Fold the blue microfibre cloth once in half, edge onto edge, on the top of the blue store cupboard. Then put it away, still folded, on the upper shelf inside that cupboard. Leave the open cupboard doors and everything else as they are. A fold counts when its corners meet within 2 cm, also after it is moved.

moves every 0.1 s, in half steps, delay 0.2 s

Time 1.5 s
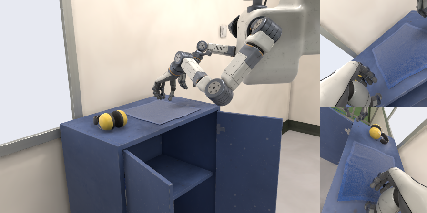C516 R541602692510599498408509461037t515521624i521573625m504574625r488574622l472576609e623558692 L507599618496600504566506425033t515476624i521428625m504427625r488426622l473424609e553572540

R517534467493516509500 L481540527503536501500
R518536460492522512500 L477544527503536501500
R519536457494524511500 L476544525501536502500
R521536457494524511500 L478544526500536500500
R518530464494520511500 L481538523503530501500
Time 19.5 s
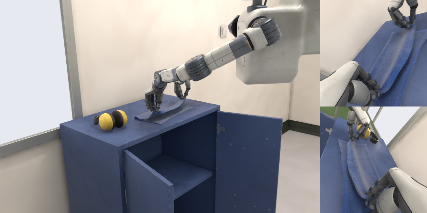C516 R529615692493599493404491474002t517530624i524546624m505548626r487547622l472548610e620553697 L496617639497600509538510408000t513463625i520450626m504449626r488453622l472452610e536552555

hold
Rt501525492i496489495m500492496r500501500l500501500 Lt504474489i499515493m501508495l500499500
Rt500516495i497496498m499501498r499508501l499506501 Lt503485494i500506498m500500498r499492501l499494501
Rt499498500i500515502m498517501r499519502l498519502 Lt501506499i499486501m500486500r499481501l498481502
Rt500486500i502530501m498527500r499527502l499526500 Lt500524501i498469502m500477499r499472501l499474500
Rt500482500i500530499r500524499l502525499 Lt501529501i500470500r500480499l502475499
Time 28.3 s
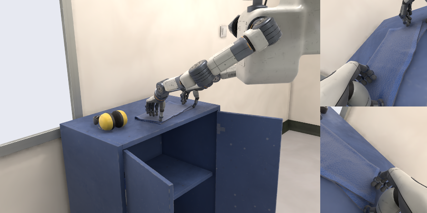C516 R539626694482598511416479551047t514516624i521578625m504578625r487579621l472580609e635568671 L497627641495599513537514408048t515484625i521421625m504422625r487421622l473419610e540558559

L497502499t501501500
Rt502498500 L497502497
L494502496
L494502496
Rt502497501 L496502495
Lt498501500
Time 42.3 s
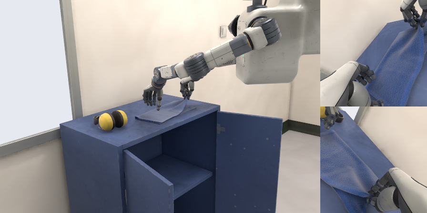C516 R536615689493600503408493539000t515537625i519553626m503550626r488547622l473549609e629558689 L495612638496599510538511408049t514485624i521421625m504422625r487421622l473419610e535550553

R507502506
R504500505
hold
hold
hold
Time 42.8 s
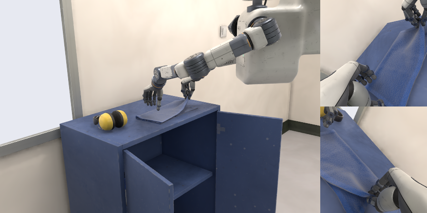C516 R537615690493600503408493539000t515537625i519553626m503550626r488547622l473549609e630557689 L495612638496599510538511408049t514485624i521421625m504422625r487421622l473419610e535550553

hold
R503500497
R506498493
R508498492
R508500492
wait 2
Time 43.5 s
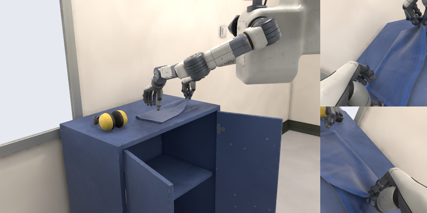C516 R538615689493600503408493539000t515537625i519553626m503550626r488547622l473549609e631556688 L495612638496599510538511408049t514485624i521421625m504422625r487421622l473419610e535550553

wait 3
Rt502525490i501485494m501495497r500502500l499502501
Rt501510495i502501499m501506499r499511502l498509502
Rt500488499i501517500m501516500r499521501l498522502
Rt499477500i499525499m500528501r499529500l500528499
Rt499474501i499523499m500523500r501522499
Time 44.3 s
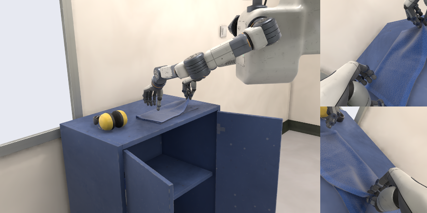C516 R539615689493600503408493539001t516539624i522555626m504554625r487553623l471554610e631557687 L495612638496599510538511408049t514485624i521421625m504422625r487421622l473419610e535550553

Rt499485500i500513499m500513499r501511499
Rt500496500i500503500m500503499r501504499l501505499
hold
hold
hold
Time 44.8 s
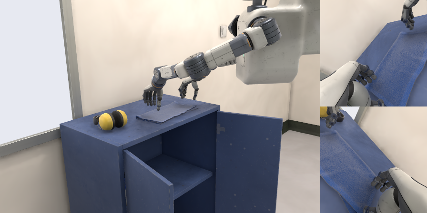C516 R539615689493600503408493539048t515515625i521578626m504579625r488579621l472581609e631557688 L495612638496599510538511408049t514485624i521421625m504422625r487421622l473419610e535550553

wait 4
R500498500
R500496500
R500492500
R500488500
R500486500
R500486500
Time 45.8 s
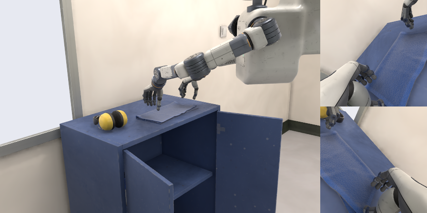C516 R539613689493600503408493539048t515515625i521578626m504579625r488579621l472581609e631556688 L495612638496599510538511408049t514485624i521421625m504422625r487421622l473419610e535550553

R500486500
R500488500
R500492500
hold
hold
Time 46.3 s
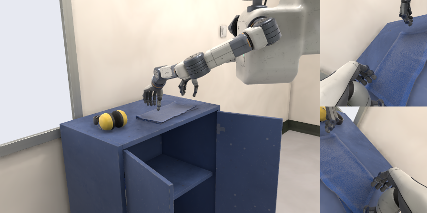C516 R539610689493600503408493539048t515515625i521578626m504579625r488579621l472581609e632555689 L495612638496599510538511408049t514485624i521421625m504422625r487421622l473419610e535550553

R509516501t500505500i500496500m500496500r500497500l500495500
R516534502499500498500t500506500i500494500m500495500r500495500l500494500
R520542502t500506500i500494500m500495500l500494500
R518540501t500505500i500495500m500495500r500495500l500496500
R515538500499500498500t500502500i500498500m500499500r500495500
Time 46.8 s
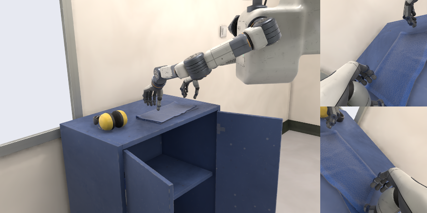C516 R541615689494600503408494539038t515521625i521573626m504574625r488575621l472575609e634555686 L495612638496599510538511408049t514485624i521421625m504422625r487421622l473419610e535550553

R513532501t500509498i500494499m500497499
R507526501t500503499i500497499m500499499
R504524500t500508499i500495499m500497500
R502522499t500496501i500503501m500499501
R502522499i500503501
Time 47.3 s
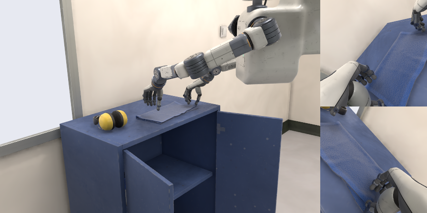C516 R544623689495600502408495539027t515527623i521567625m504571624r488570621l472573609e635557684 L495612638496599510538511408049t514485624i521421625m504422625r487421622l473419610e535550553

hold
hold
R500502500
R500502500
Rt500505500i500494500m500495500r500495500l500495500e497496508
R496500502498500494500
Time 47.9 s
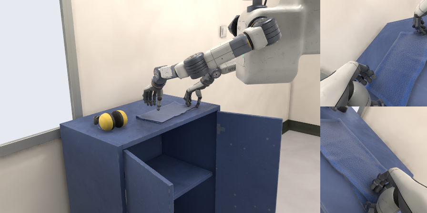C516 R544627689495600502408495539031t515524624i521569626m504570625r488570621l472573609e635559682 L495612638496599510538511408049t514485624i521421625m504422625r487421622l473419610e535550553

R493498503496500491500t500505500i500494500m500495500r500495500l500495500
R491498504497500493500t500505500i500493500m500495500r500495500l500495500 L500500500
R491500504i500494500m500495500r500495500l500495500
R493502503499500498500t500504500i500493500m500495500r500495500l500495500
R493502503498500496500t500504500i500493499m500495500r500495500l500495500
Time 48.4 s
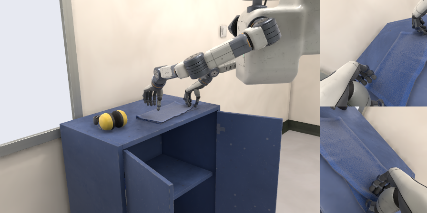C516 R543626690499600500408499539017t515530624i521561626m504563625r488563622l472566609e631558687 L495612638496599510538511408049t514485624i521421625m504422625r487421622l473419610e535550553

R493500503t500505500i500493499m500495500r500495500l501495500
R493500503499500498500t500505500i500493499m500495500r500495500l501495500
R494500502t499505500m500495500r500495500l500495500
R494500502t499507499i500494499m500495500r500495500l500496500
Rt499503499m500494500r500495500l500496500
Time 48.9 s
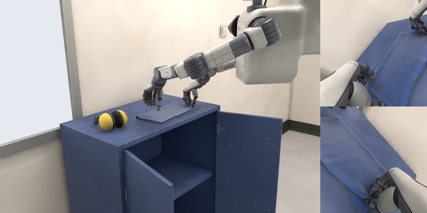C516 R541626690501600500408502540005t516534625i521553626m504555626r488555622l473558609e628558689 L495612638496599510538511408049t514485624i521421625m504422625r487421622l473419610e535550553

R499500503m500494500r500495500l500495500
R499500503t499507498i500497499m500498499r500495500l500494500
Rt500517495i499493497m501497497
R500500500t501526491i499488495m501495496
Rt502531488i498485494m501493496
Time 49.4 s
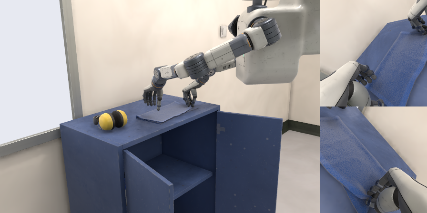C516 R540626691501600500408501539003t516533626i521550626m504551627r488548622l472551609e628558689 L495612638496599510538511408049t514485624i521421625m504422625r487421622l473419610e535550553

hold
hold
Ri494488495m500492496
hold
R500496500
R499488498i495487494
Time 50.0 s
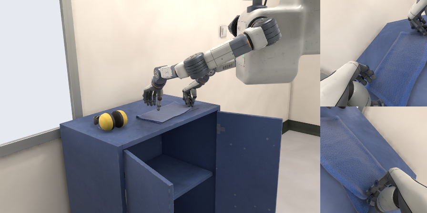C516 R540626691501600500408501540000t516536625i526548625m504552626r488547622l472549609e628558689 L495612638496599510538511408049t514485624i521421625m504422625r487421622l473419610e535550553

R500480496t503529488
R503478492
R505482491i499485494
R507488491
R508496492
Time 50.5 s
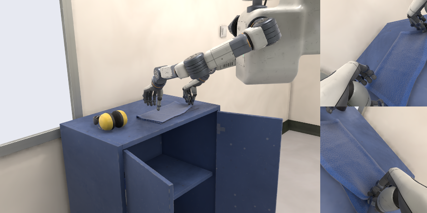C516 R541622690501600500408501539000t512536625i519550625m503553626r488547622l472549609e629557690 L495612638496599510538511408049t514485624i521421625m504422625r487421622l473419610e535550553

R507508495
R506516498
R504520500
R503518501
R501514502
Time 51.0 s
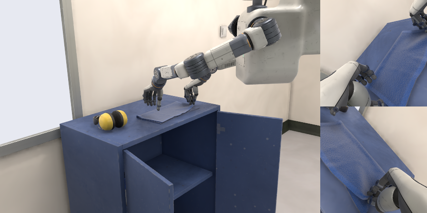C516 R542623688501600500408501539000t513536625i521550625m503553626r488547622l472549609e630557688 L495612638496599510538511408049t514485624i521421625m504422625r487421622l473419610e535550553

R501510502
hold
hold
hold
R502502499499500498500t505526490i498487495m501492496r500502500l500502500
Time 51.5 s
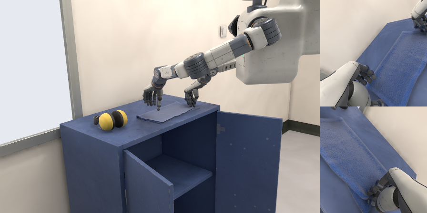C516 R543626689501600500408501539000t513536625i521550625m503553626r488547622l472549609e630558687 L495612638496599510538511408049t514485624i521421625m504422625r487421622l473419610e535550553

Rt504512495i500499499m501502498r499510501l498508501
R504502498498500496500t503495499i501514500m501513499r499520500l499518501
R506500498498500496500t504487500i502520501r500521500l500519500
R506500498498500496500t503485500i500520499m501514500
R506500498498500496500t501489500i500516498m500512500l501508499
R506500498498500496500t500497500i500510498m500510500l501504500
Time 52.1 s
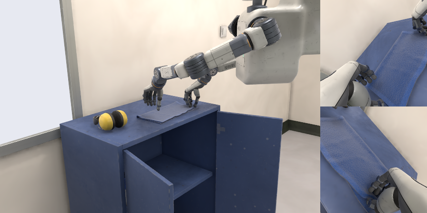C516 R544626688504600499408504539019t515529624i521563626m504564625r487567622l471567610e630558688 L495612638496599510538511408049t514485624i521421625m504422625r487421622l473419610e535550553

R506500498498500496500i500507498
R506500498i500503499
R506500498i500499501m500501500
R507500497i500495502m500499500
R507500497i500494502m500498501
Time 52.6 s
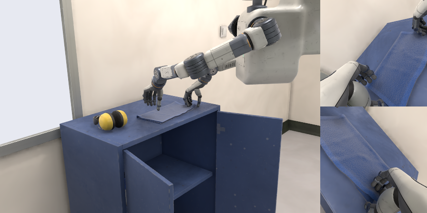C516 R545626687506600497408507539038t515523624i521576623m504575625r488570622l473573609e630557689 L495612638496599510538511408049t514485624i521421625m504422625r487421622l473419610e535550553

R507500497m500497501
R506498498m500497500
R502490499i500498500m500497500
R500482500501500502500i500499500
R500472500503500507500
